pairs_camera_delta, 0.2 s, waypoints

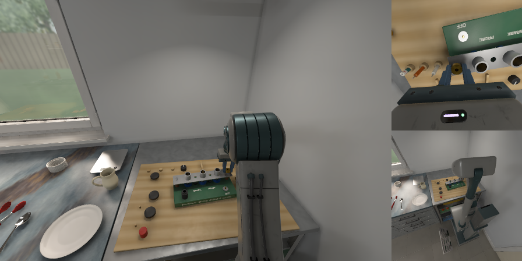R 163 200 748, 0 87 49, -100 4 -6, 25. Base. Camera 1538, 0 -88 -48

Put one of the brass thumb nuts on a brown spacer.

position x=+1 y=+2 z=+1 rotation rx=+0.0 ry=+27.8 rz=+15.8 grip=-9 | base forward=+0 left=+0 turn_left=+0.0
